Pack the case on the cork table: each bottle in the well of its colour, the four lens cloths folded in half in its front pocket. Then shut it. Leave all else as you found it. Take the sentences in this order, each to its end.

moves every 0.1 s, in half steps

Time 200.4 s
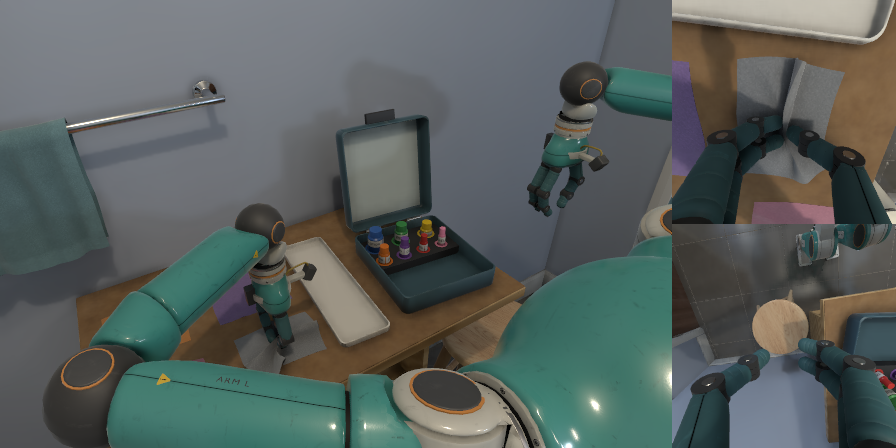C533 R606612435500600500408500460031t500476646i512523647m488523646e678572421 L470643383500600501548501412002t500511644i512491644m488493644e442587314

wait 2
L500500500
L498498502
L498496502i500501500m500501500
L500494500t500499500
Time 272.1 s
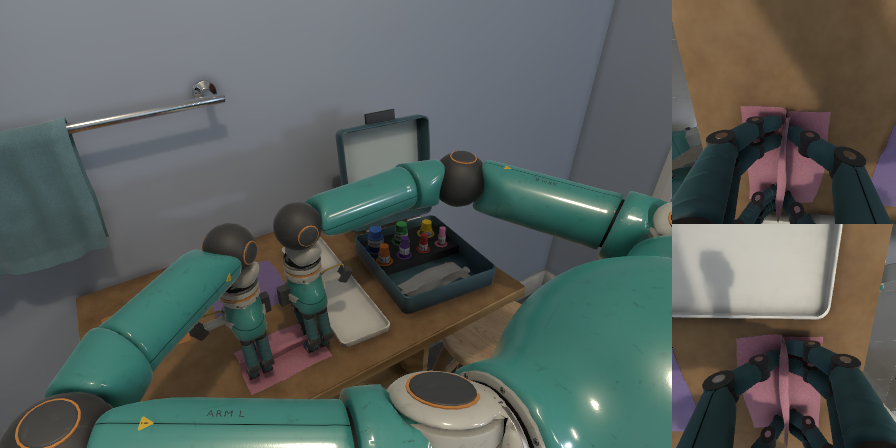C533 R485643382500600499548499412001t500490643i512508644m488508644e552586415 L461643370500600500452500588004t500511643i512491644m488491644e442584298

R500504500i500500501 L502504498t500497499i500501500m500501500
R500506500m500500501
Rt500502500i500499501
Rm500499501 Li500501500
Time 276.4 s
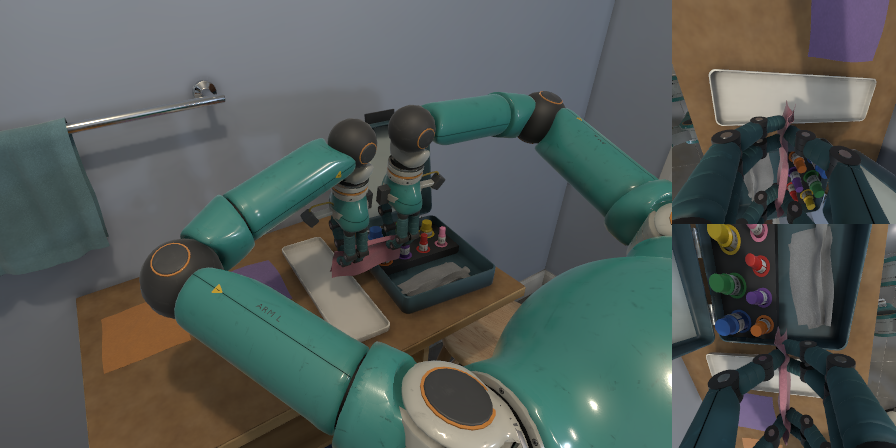C533 R526617419492598518541520411000t500493643i512506645m488506645e596571444 L502617408492598518459480589000t500508643i512493645m488493645e455578348

R544500528506502501500 L543500530506502501500
R546502524506502503500 L544502528506502503500
R546504524506502503500 L546504526506502503500
R546502524506502503500 L546502524506502503500
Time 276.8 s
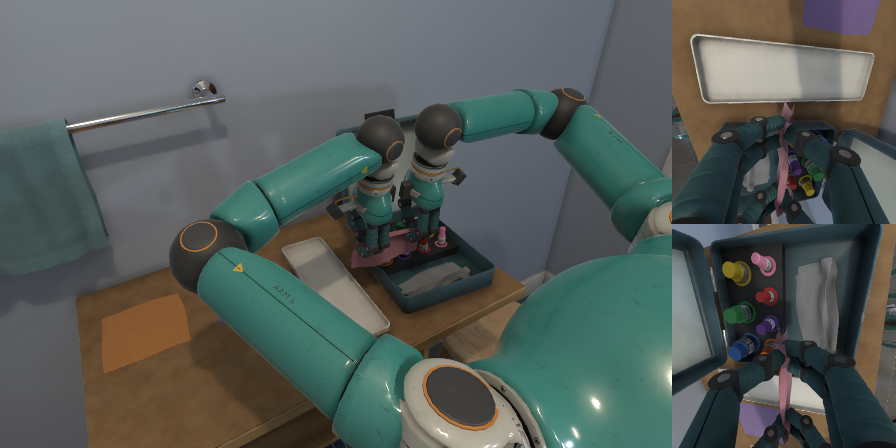C533 R536617425490597523539525411000t500493643i512506645m488506645e607571447 L512617414490597522460475588000t500507643i512493645m488493645e461577356

R546502524506502501500 L546500524508502503500
R545502522504502501500 L546500524508502501500
R545502522506502503500 L544502524506502501500
R543506522506502503500 L541508523506502503500
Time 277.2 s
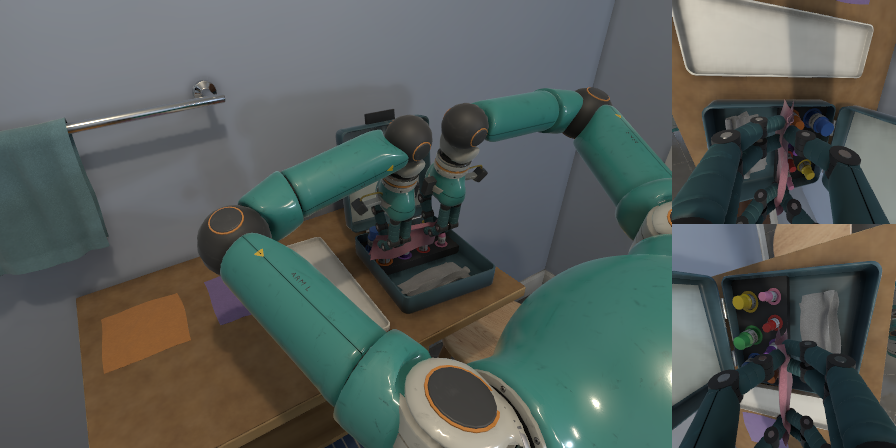C533 R546617430488595528537530412000t500493643i512506645m488506645e619572448 L522617420489595528462470588000t500507643i512493645m488493645e468577363

R539512521504502501500 L539514521
R531518518 L531518518504502501500
R522524513502500502500 L522522515
R514524510 L514526510
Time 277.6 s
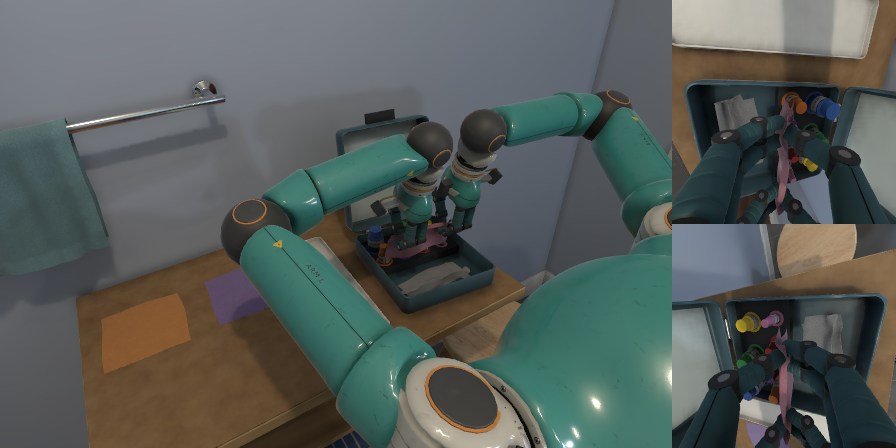C533 R553621434487594530536533413000t500493643i512506645m488506645e628574448 L529621424487594531463467587000t500507643i512493645m488493645e473579368

R509522507 L509522505
R505516503e508502499 L505514503
Re502498498 L500508502
Le500492498
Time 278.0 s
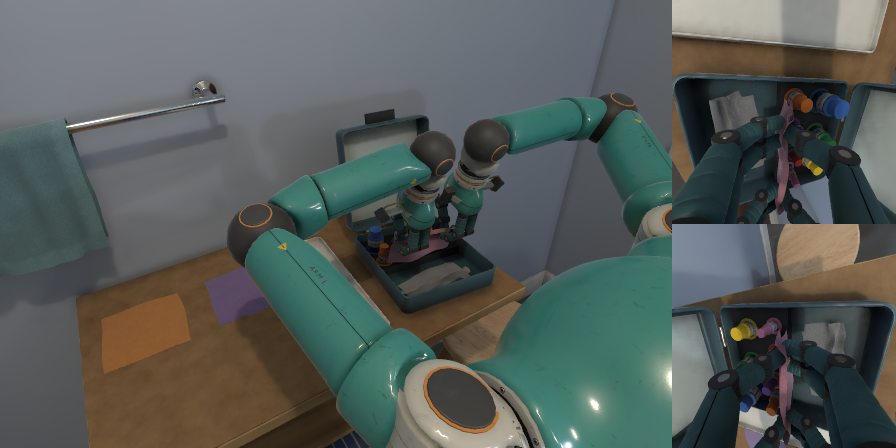C533 R555625435487594531536533413000t500493643i512506645m488506645e630575448 L530625425488594531464467587000t500507643i512493645m488493645e474581370

hold
hold
hold
hold
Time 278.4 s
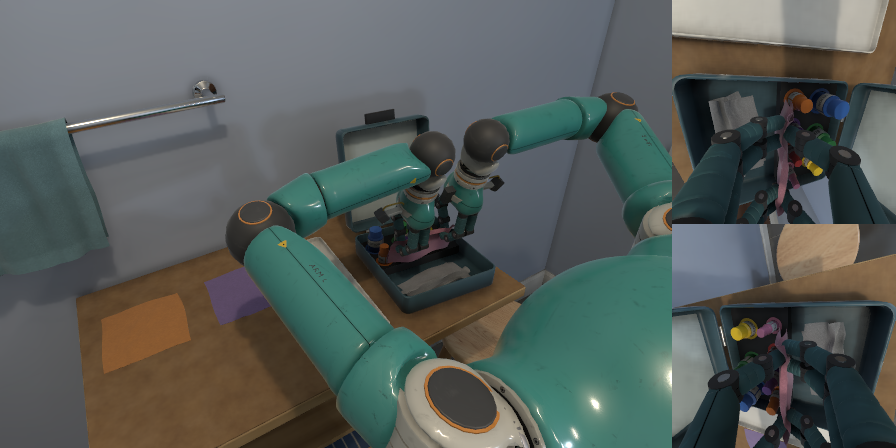C533 R555625435487594531536533413000t500493643i512506645m488506645e630575448 L530625425488594531464467587000t500507643i512493645m488493645e474579369

hold
R500502498 L502502498
R501506496 L501504494
R503510492 L503508492
R505510489 L505512489
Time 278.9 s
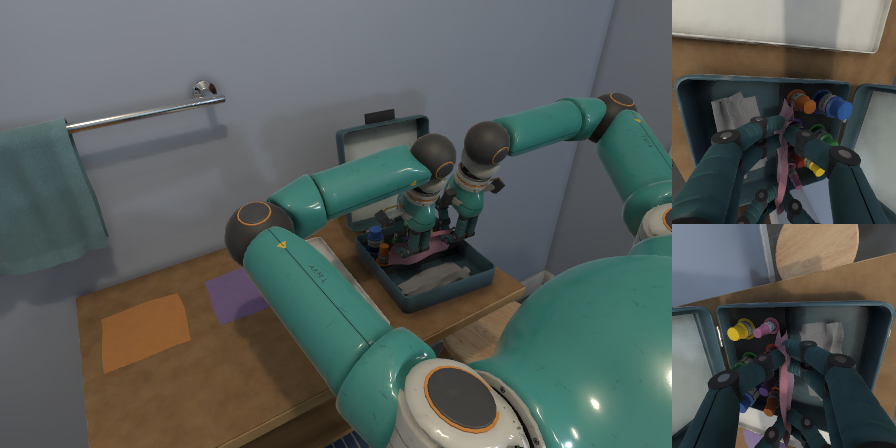C533 R555626434487594531536533413000t500493643i512506645m488506645e630575448 L530626424488594531463467587000t500507643i512493645m488493645e474580369

R505512489498500498500 L505514489498500500500
R505514489 L505514489
R505514489 L505514489498500498500
R505514489498500498500 L505514489498500498500
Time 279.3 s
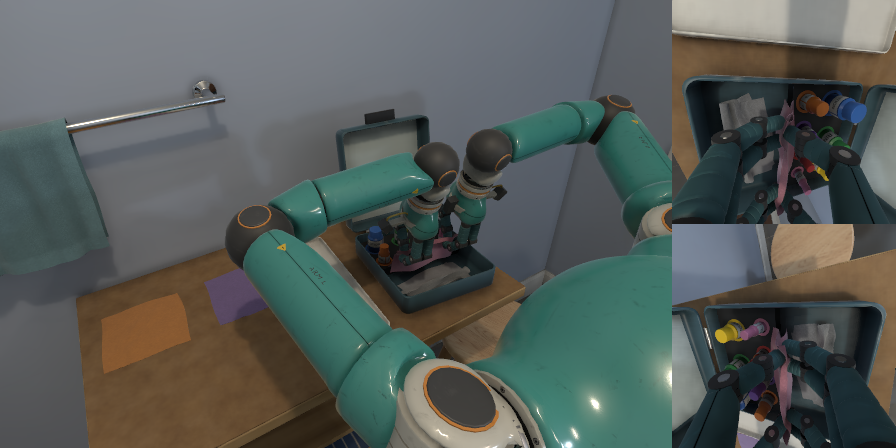C533 R556629432488595530536532413000t500493643i512506645m488506645e630576448 L531629421488595530463468587000t500507643i512493645m488493645e473582369

R505514489496500499500 L505514489496500499500
R505514489494500499500 L505514489494500497500
R507512489494502497500 L505512489492500497500
R507512489491502495500 L505512489492500497500
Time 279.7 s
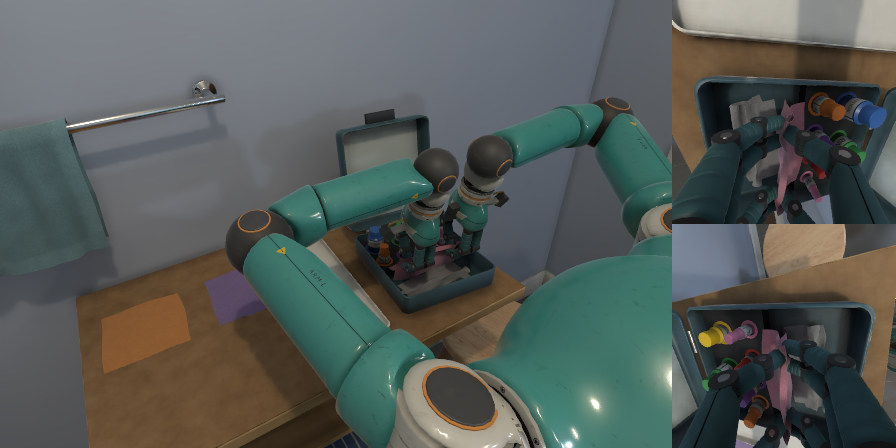C533 R557632429489596526536528411000t500493643i512506645m488506645e629577449 L532632419489596526463472589000t500507643i512493645m488493645e473583369

R505514489491500495500 L504514487492500497500
R505514489492500497500 L504514487491500495500
R505512489492500497500 L505512489491500495500
R505512489492500497500 L505512489492500497500
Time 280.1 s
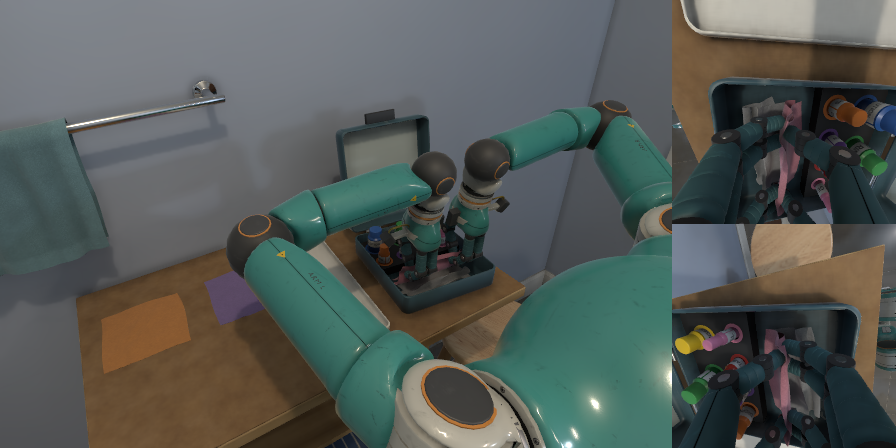C533 R558635427492598519537521409000t500493643i512506645m488506645e629579449 L533635416492598519462479590000t500507643i512493645m488493645e473585369

R505514489491500495500 L505512489492500497500
R505514489491500495500 L505514491491500495500
R505512491492500497500 L503514492491500495500
R503510494492500497500 L503512494494500497500
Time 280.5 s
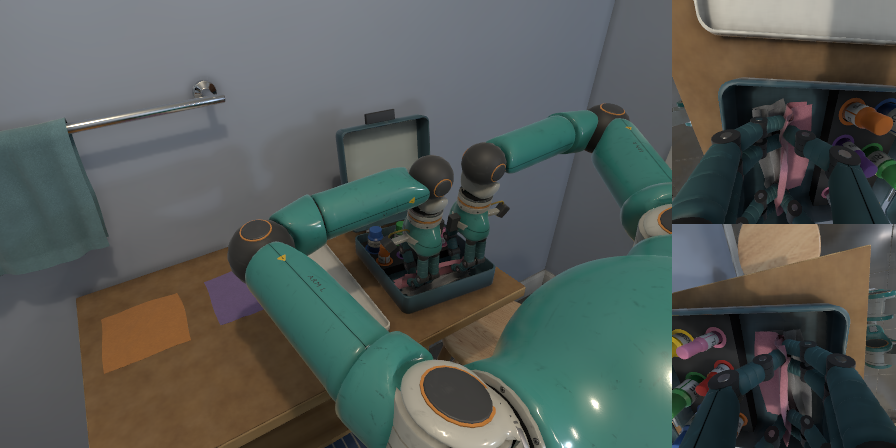C533 R559638424495599513537514408000t500493643i512506645m488506645e629580449 L534638414495599513462486591000t500507643i512493645m488493645e473588370

R501508496 L503508494496500499500
R501508496496500499500 L501506496496500499500
hold
hold
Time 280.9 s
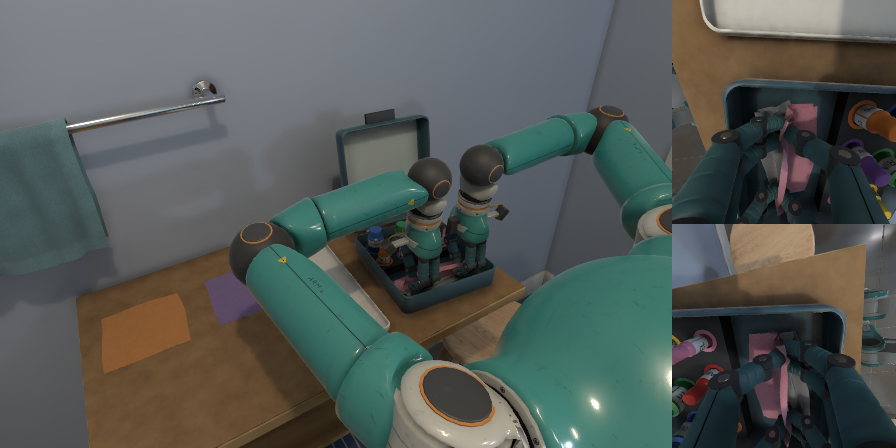C533 R559639423496599510538510408000t500493643i512506645m488506645e629581450 L535639413496599510461489592000t500507643i512493645m488493645e473589370

L500500500
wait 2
Rt500499500i500501500m500500499 L500500502t500500501i500499500m500500501
R498500502t500495501i500505501m500504500 L499500504t500505501i500495501m500495501
R499500504t500487502i500514501m500513501 Lt500513502i500487502m500488502
R499500504t500487502i500513502m500513502 L499500504m500488501
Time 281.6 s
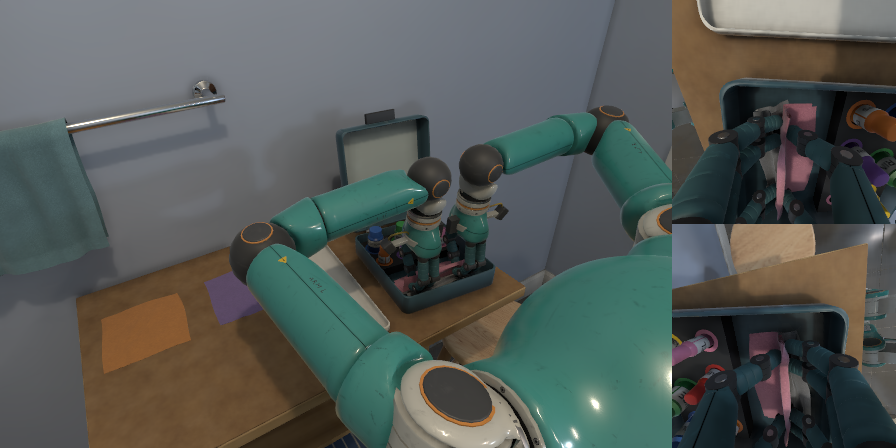C533 R559639424496599510538510408006t500488644i512511646m488510645e629581450 L535639413496599510461489592007t500513644i512488646m488489646e473589370

R499496504i500509501 L498498502t500509501
R500494502 L500494500
R500490498t500499500m500502500 L500490498
R501488496 L501486496
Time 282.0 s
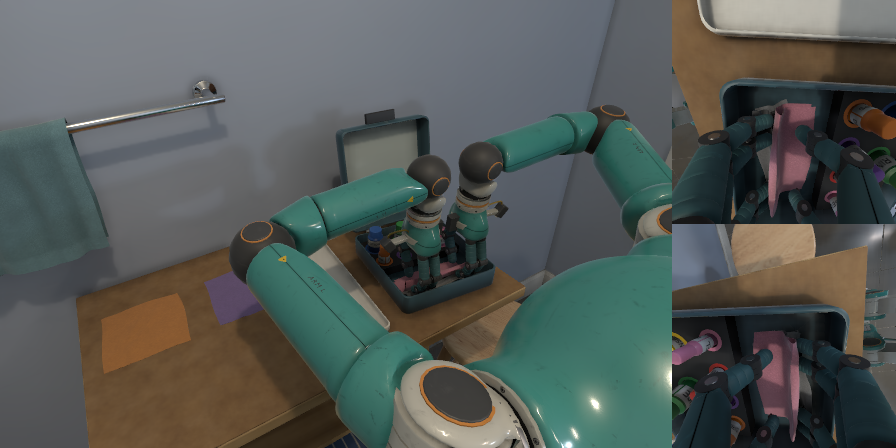C533 R559638424496599510537510408023t500479645i512519647m488519647e630581449 L534638414496599510461489592024t500521645i512480647m488480647e473588370

R501484494 L503484494
R503482492 L503482494
R505480491 L503482492
R505480491 L503480490
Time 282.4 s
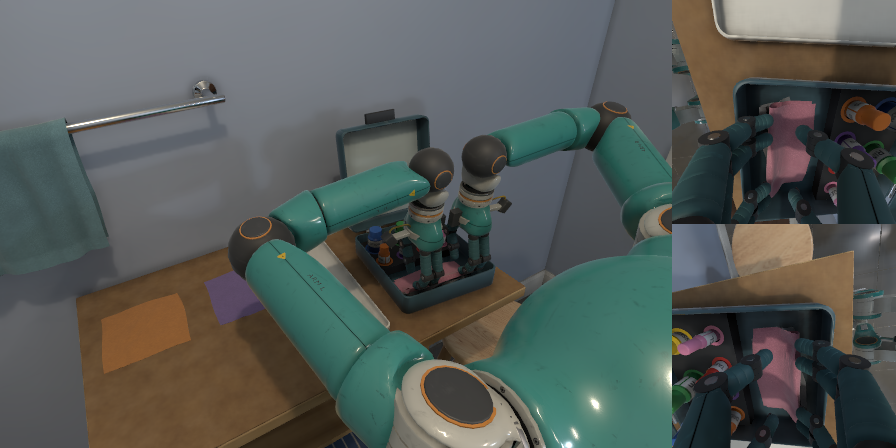C533 R560634422496599510537511408024t500479645i512520647m488520647e630579449 L535634412496599510461489592024t500521645i512480647m488480647e473586370

R505480489 L505478489
R503480492 L505480491
R501486496 L501488496
hold
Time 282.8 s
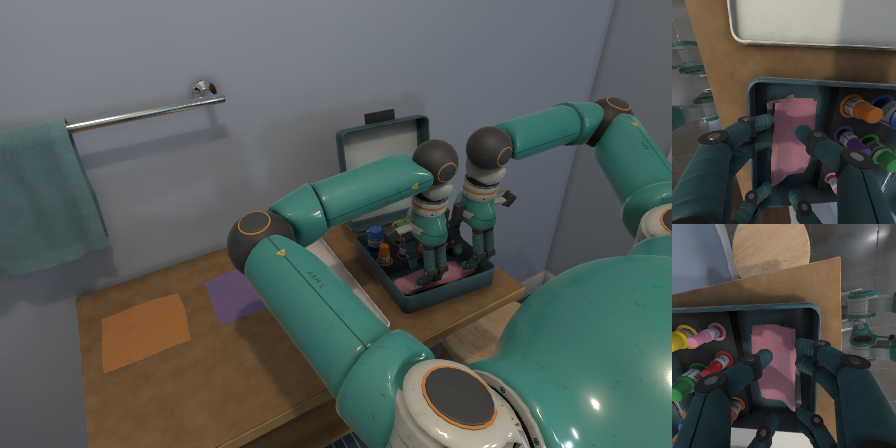C533 R561630421496599510538511408024t500479645i512520647m488520647e629577449 L536630410496599510462489592024t500521645i512480647m488480647e473584370

hold
L500500500
R500500500t500496500i500505500m500504500 L500498500t500504500i500496500m500496500
R500494500t500487500i500513500m500513500 L498488500t500512500i500487500m500487500
R498486500t500486500i500514500m500514500e497488496 L494478501t500514500i500485500m500485500
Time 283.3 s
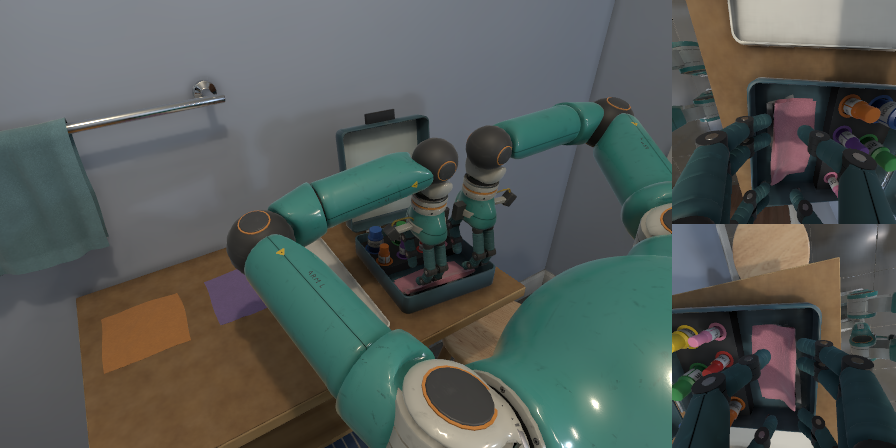C533 R561629421496599510537510408033t500474646i512524647m488524647e629577449 L536629410496599510461489592033t500526646i512476647m488476647e473583369

R496478501m500511500e497484496 L486470500m500489500
R494472501e495484497 L477466497
R490474499 L467470494500498500500
R485478496500498500500i500501500 L459480494
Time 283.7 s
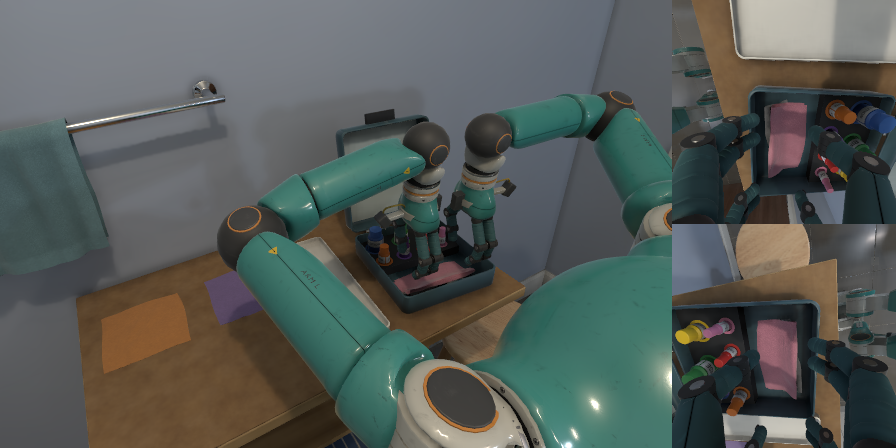C533 R559624421496599510538510408053t500464645i512534647m488535647e628574448 L531622410496599510461489591054t500536645i512465647m488465647e471580367

R479480495500498498500 L451486493500498502500
R477484495 L444492490
R475490493498498500500 L442496490500498500500
R471492492498498500500 L442496490500498500500
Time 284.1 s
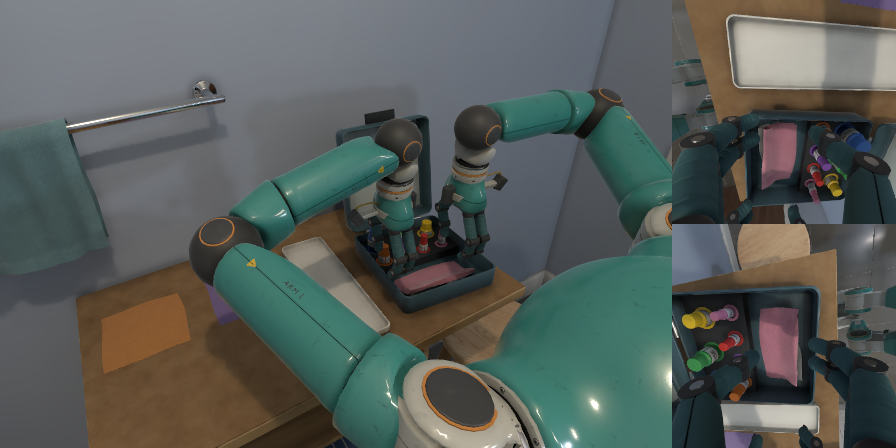C533 R554621420496600509539509408053t500464645i512534647m488535647e622573448 L519620408496599510460489591054t500536645i512465647m488465647e463580359

R468494490498498498500 L442494490500498502500
R468496490 L444496492502498502500
R468498490498498500500 L445500496502498500500
R468498490498498500500 L443502498500498500500
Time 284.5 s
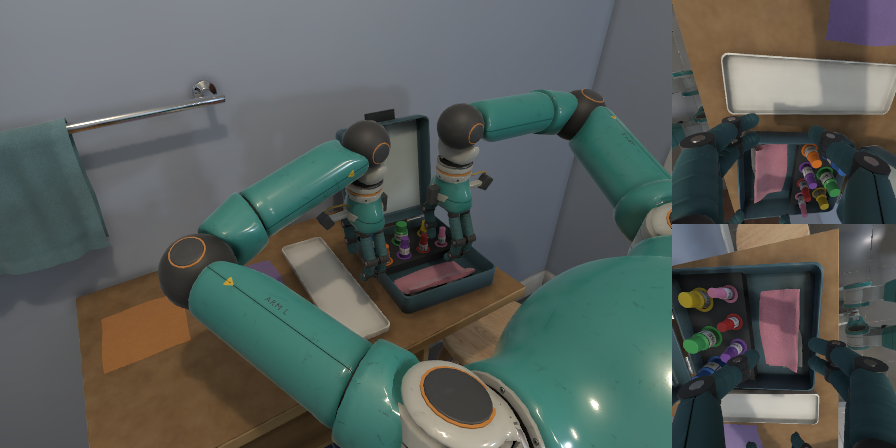C533 R547620417497600507540508409053t500464645i512535647m488535647e614572448 L506619406495599511458488590054t500536645i512465647m488465647e456581351

R466500489498498498500 L442504504
R466500489498498498500 L445508508500498502500
R468502488498498500500 L445512510500496502500
R468502490498498500500e473494494 L445512510
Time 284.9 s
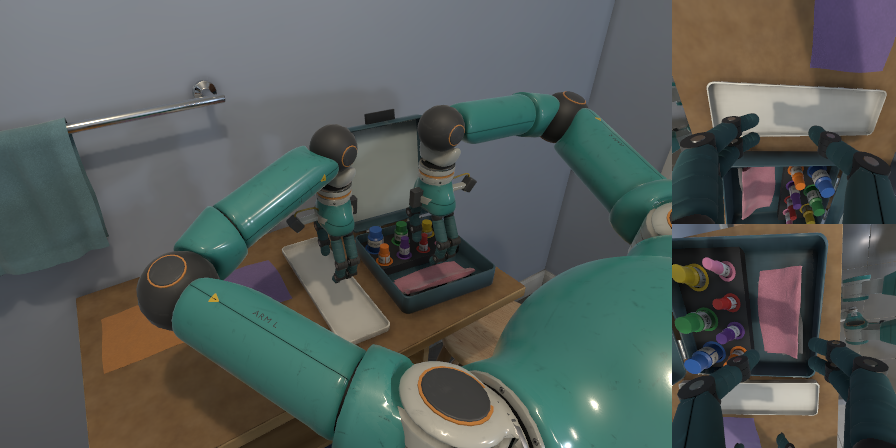C533 R540620415498600505542506409053t500464645i512535647m488535647e606573447 L494621408494599511457488589054t500536645i512465647m488465647e452583345

R468504488 L443512510
R468504488498498498500 L443512510502498500500
R468504488 L443512512
R468504488498498500500 L445512512500498502500e491498481
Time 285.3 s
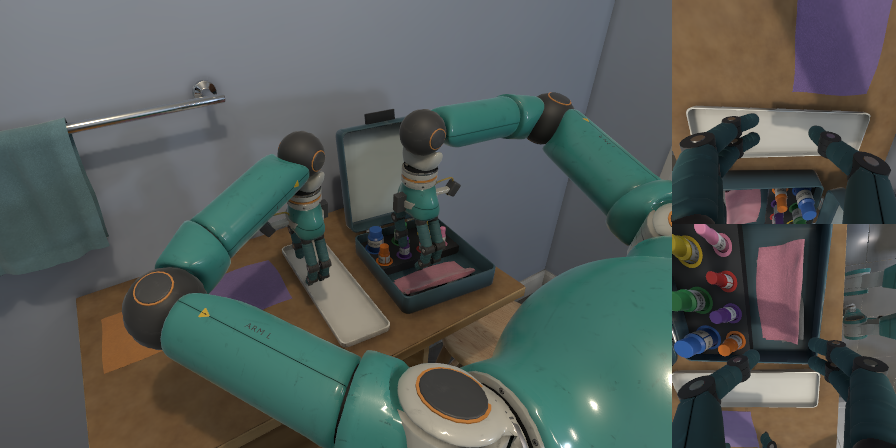C533 R533620412499600504543504410053t500464645i512535647m488535647e599573446 L481624410495599511456487589054t500536645i512465647m488465647e449585341

R468502488498498500500 L445512512500498502500e494496485
R468502488498498500500 L445512510e494504489
R468504488498498498500 L443514510
R468504488 L445512512502498502500
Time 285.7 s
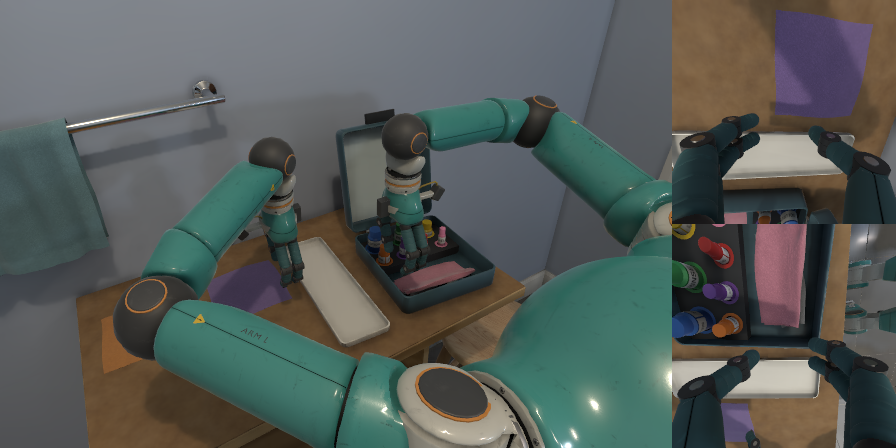C533 R526621410500600502544502410053t500464645i512535647m488535647e591573443 L469626413494599511455487588054t500536645i512465647m488465647e448585338

R468504488498498500500 L447514509
R468504488498496500500 L449518509500498500500
R466504489 L453524509500498500500
R466502489498498500500 L461532507
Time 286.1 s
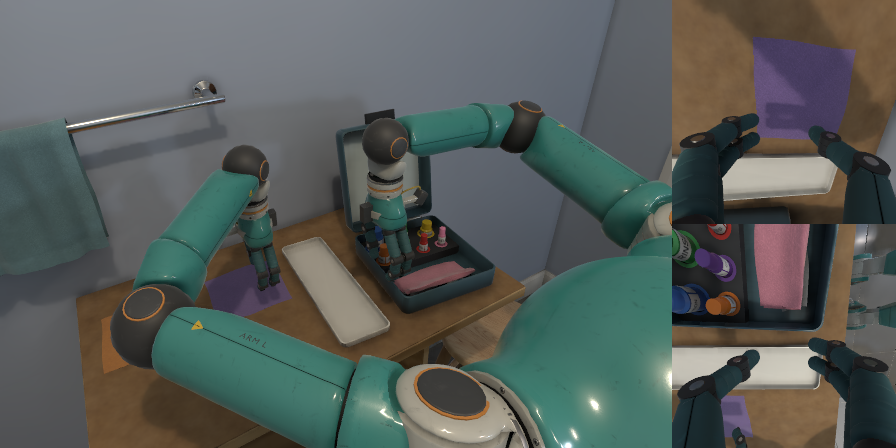C533 R518622407500600501546500411053t500464645i512535647m488535647e584574441 L458630415494599512454487588054t500536645i512465647m488465647e447587336

R470502490 L469536506
R477502491500498500500 L478536505
R481502493500498498500 L486532502
R487502496 L490522501
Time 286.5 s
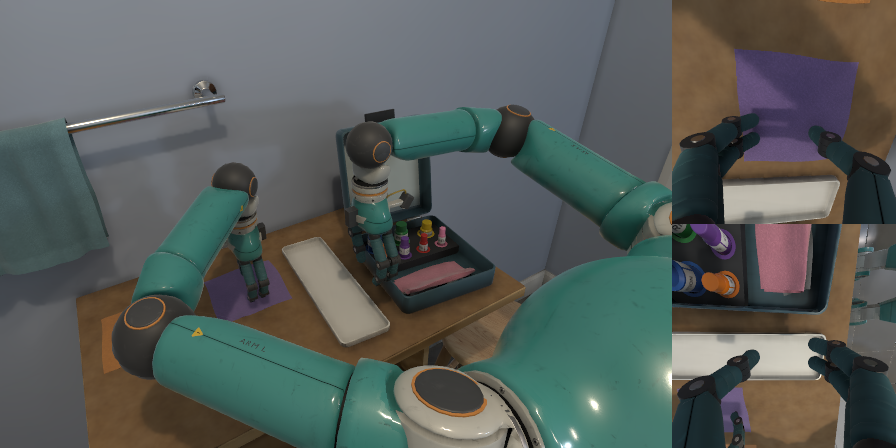C533 R513622405501600500547499412053t500464645i512535647m488535647e579575438 L453638416494599512454487588054t500536645i512465647m488465647e447591336

R494500497 L494512501
R498500498
hold
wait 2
L500502500
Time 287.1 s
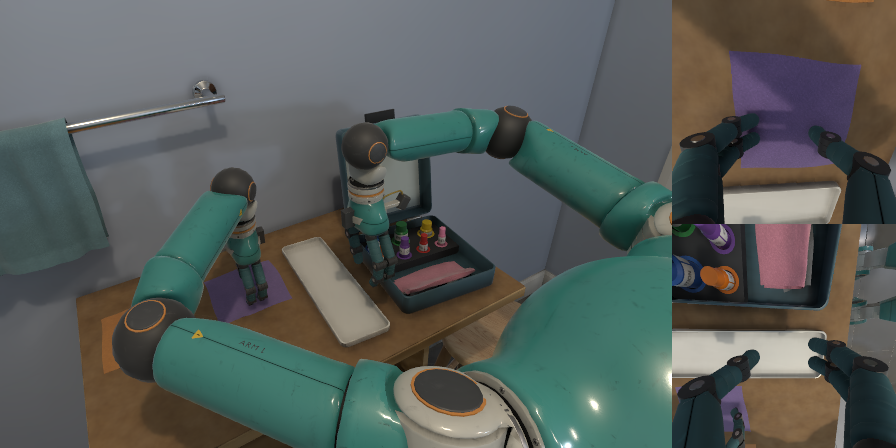C533 R512622405501600500547499412053t500464645i512535647m488535647e578575437 L452640416494599512454486588054t500536645i512465647m488465647e447592336

L500504500
L500506502
L500504502
L500504500
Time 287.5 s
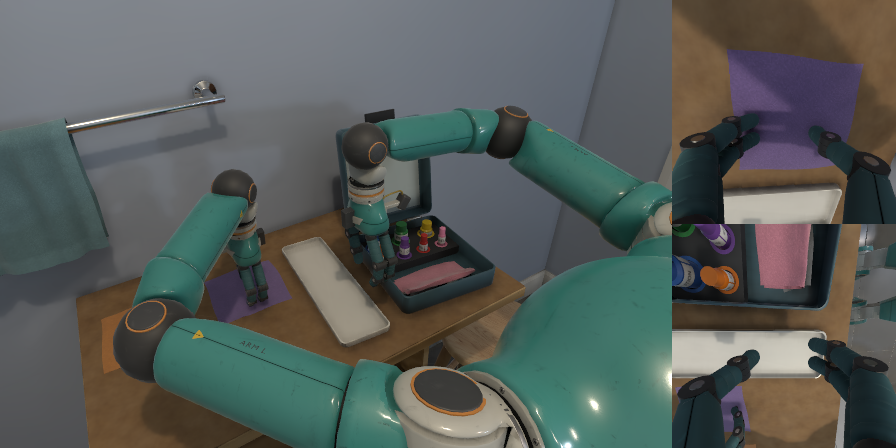C533 R512623405501600499547499412053t500464645i512535647m488535647e578575437 L452641416494599512454486588054t500536645i512465647m488465647e447592336

L500504500
L500504500
L500506500
L500506500
hold
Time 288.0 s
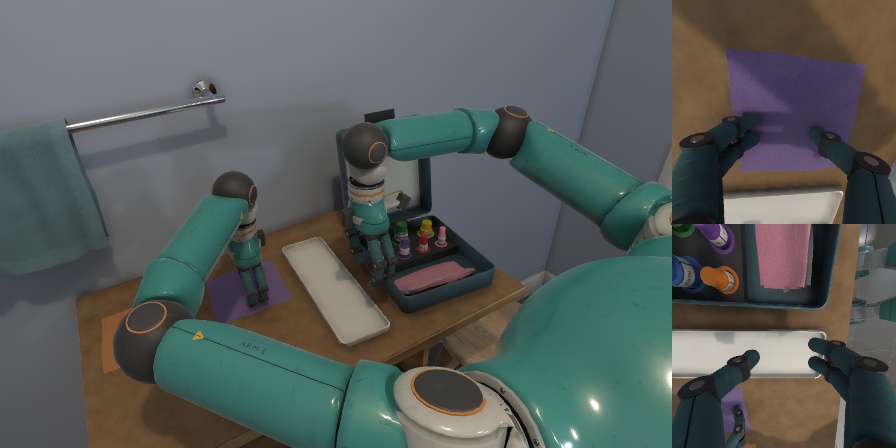C533 R512622405501600500547499412053t500464645i512535647m488535647e578575437 L452641416494599512454486588054t500536645i512465647m488465647e447592336

hold
L500506500
L501506496
L505506491
L506506487i500499500
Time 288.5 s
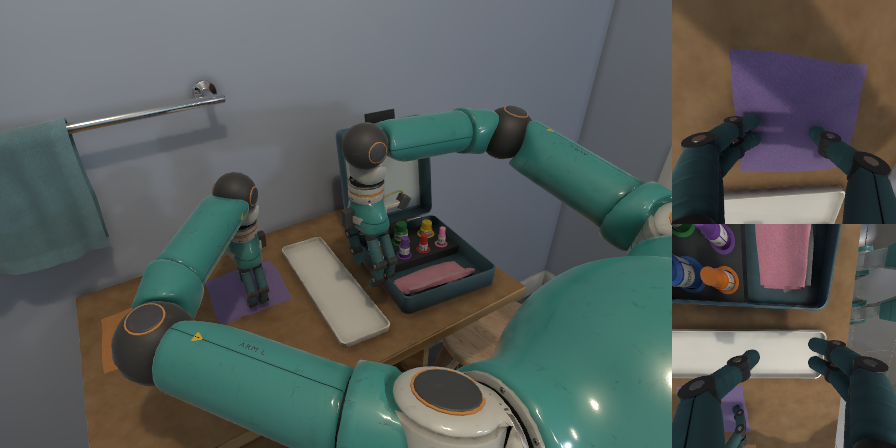C533 R512623405501600499547499412053t500464645i512535647m488535647e578575437 L452641415493599512454486588052t500536645i512468646m488467646e446592335

L510506483m500497500
L511506478i500496500
L513506476
L513508474i500494501m500495501
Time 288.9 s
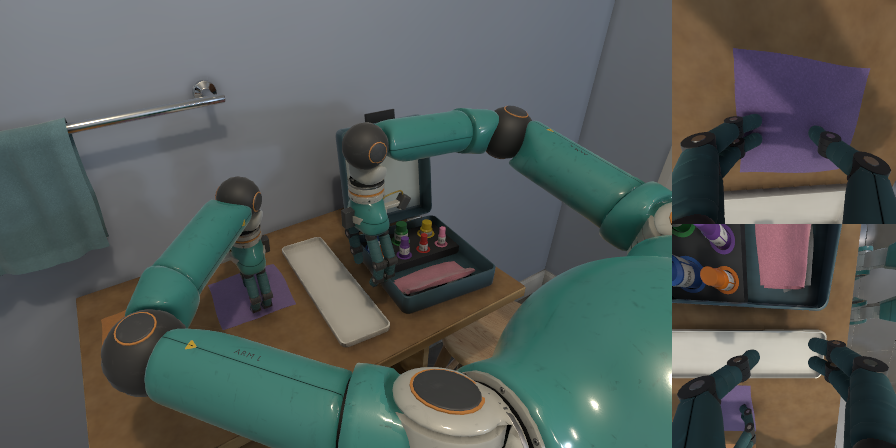C533 R512622405501600499547499412053t500464645i512535647m488535647e578575437 L455642411493599512454486587051t500536645i512468646m488468646e445592332

L513508474m500494501
L515508474i500493501m500493502
L513508474i500492501
L513510474m500492502
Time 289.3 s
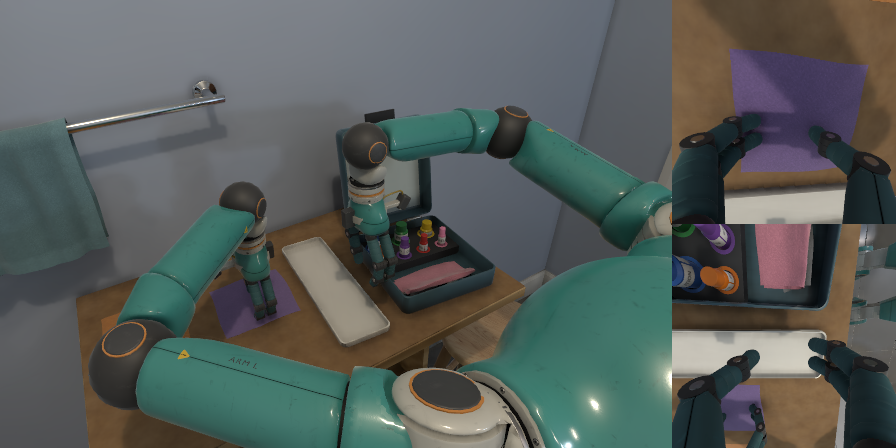C533 R512622405501600499547499412053t500464645i512535647m488535647e578575437 L457642406493599513454486587051t500536645i512467646m488468646e444592328

L514510472i500492501
L514510472m500490502
L514510472i500492502
L512510472i500492502m500489502
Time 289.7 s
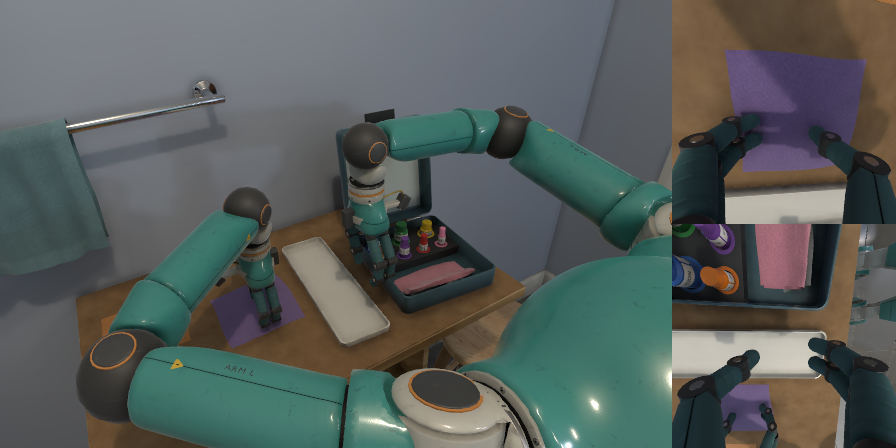C533 R512622405501600499547499412053t500464645i512535647m488535647e578575437 L460642401493599513454486587052t500536645i512466646m488468647e443591324

L514510472m500488501
L514512472i500492501
L514512472m500488501
L514510472i500491501
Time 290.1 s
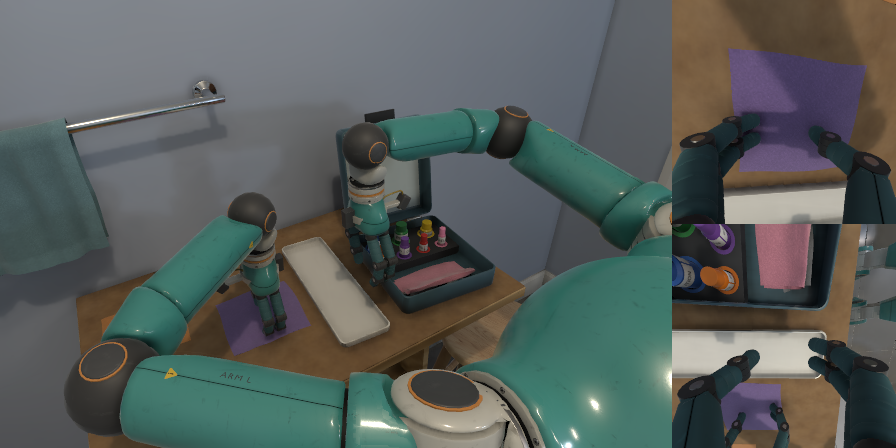C533 R512622405501600499547499412053t500464645i512535647m488535647e578575437 L463641396493599512453486587053t500536645i512466647m488466647e442591320

L514510472m500489501
L514510472
L514510472
L514510472
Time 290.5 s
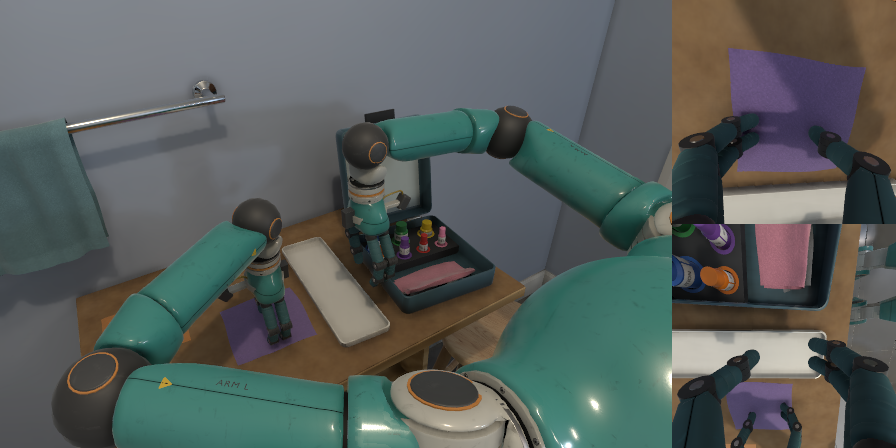C533 R512622405501600499547499412053t500464645i512535647m488535647e578575437 L465641391493599512454486587055t500536645i512465647m488465647e442590316

L514510472
L514510472
L514510472
L514510472
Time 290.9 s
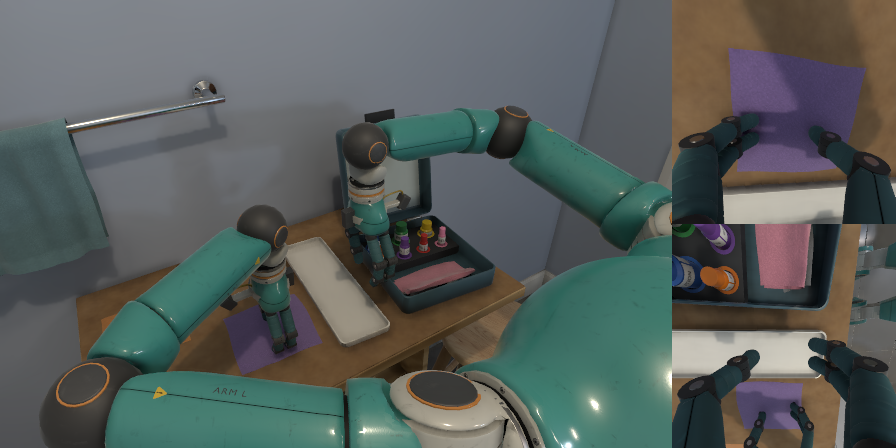C533 R512622405501600499547499412053t500464645i512535647m488535647e578575437 L468641386493599512453486587055t500536645i512465647m488464647e441589312

L514510472
L514510472
L513510474
L511510476i500493501
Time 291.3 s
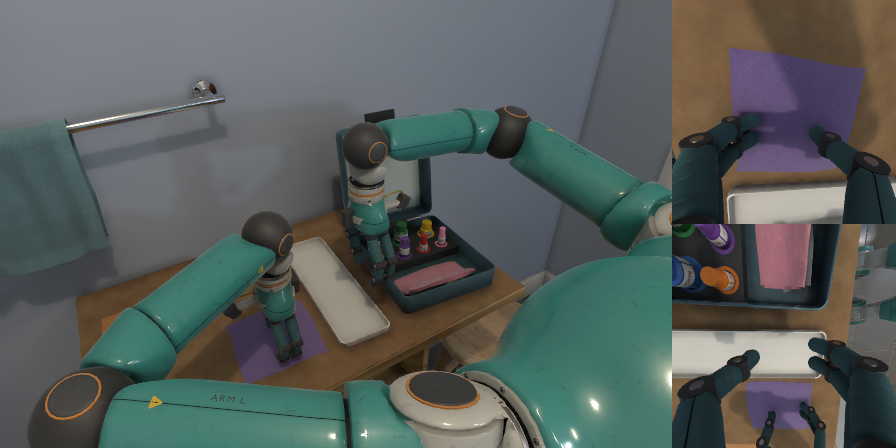C533 R512622405501600499547499412053t500464645i512535647m488535647e578575437 L470641381493599512453486587055t500536645i512465647m488464647e441588308

L509510481m500491501
L508508485
L507508489
L503508492
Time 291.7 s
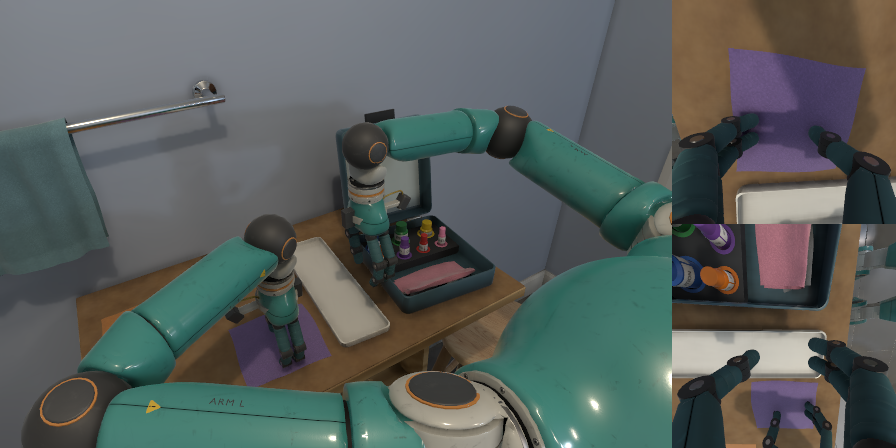C533 R512622405501600499547499412053t500464645i512535647m488535647e578575437 L472641379493599512454486587055t500536645i512464647m488464647e441588307

Lm500492501
L501508496500500500500
hold
R496502499 L501506496
R489504495 L501504496m500493500
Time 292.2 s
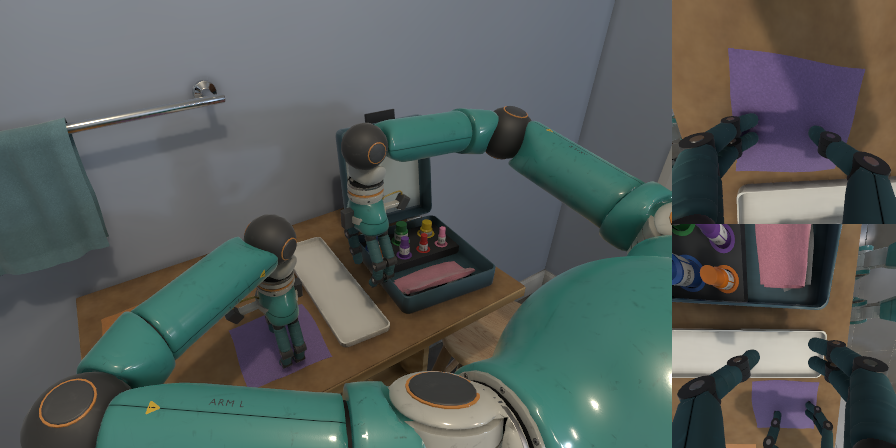C533 R511623405501600499547499412053t500464645i512535647m488535647e578575437 L472641379493599512453486587056t500536645i512463647m488463647e441587306

R483506490 L499498496i500495500m500494500
R474508487500502500500e482498486 L497492496
R470510484e475496481 L494488499500500500500i500499500m500501500
R467512482500502502500 L490488499498500498500i500504500m500505500
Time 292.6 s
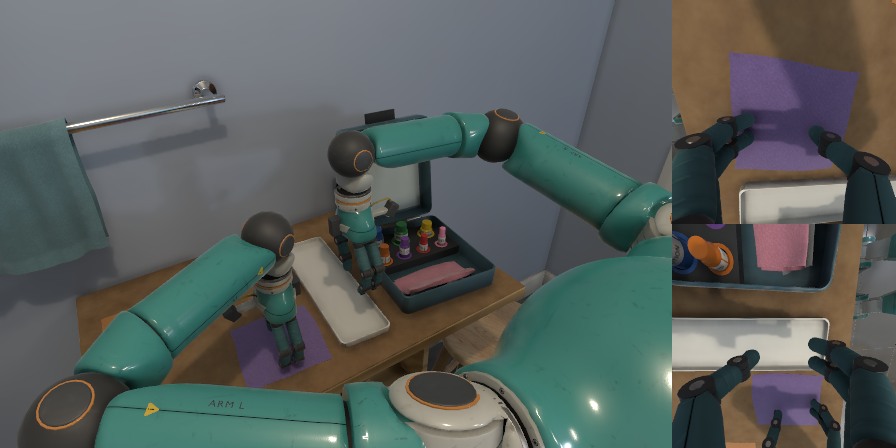C533 R506624402501600499547499411053t500464645i512535647m488535647e573575434 L471639379494599512453487588060t500536645i512460647m488459647e441587306

R465512483 L486492500495502497500i500505500m500506500
R465514483 L482498499494502497500m500505500
R465512483500502500500 L480498499494502497500
R467510482 L480498499
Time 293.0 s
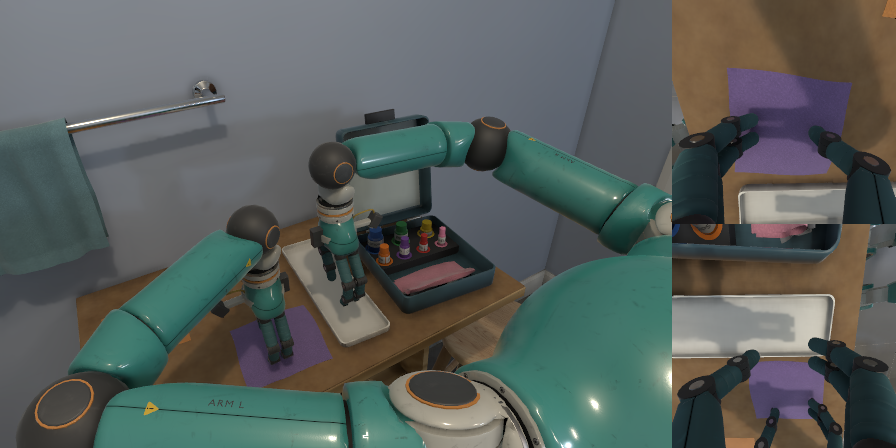C533 R498627398501600499545499411053t500464645i512535647m488535647e566577429 L467639379496600507455492589055t500536645i512464647m488464647e441586306

R467510482500502500500 L480498499495502497500
R465512483 L480498499494502497500
R466512485 L480500499494502497500
R467512482500502502500 L480500499494502497500
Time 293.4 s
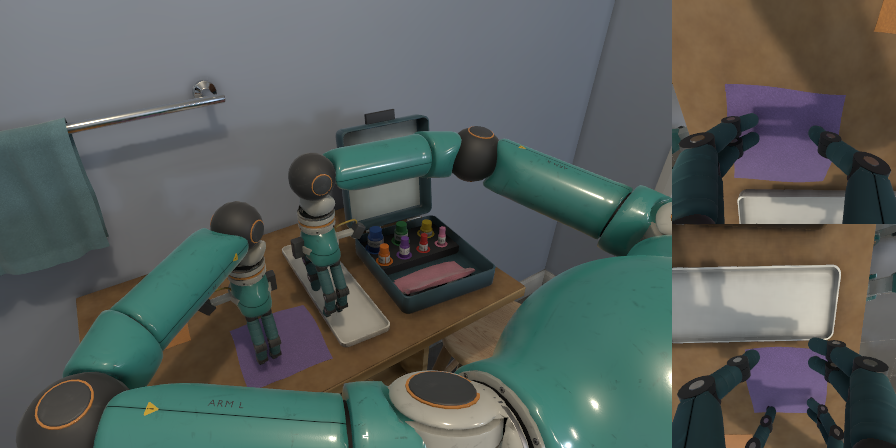C533 R490630394501600499545499410053t500464645i512535647m488535647e560578423 L462638378499600503456497590055t500536645i512464647m488465647e441587305

R467512482 L482500499494500499500
R470516484 L482502500496500499500
R474522487 L484506498496502499500
R480528489e488508484 L490510497
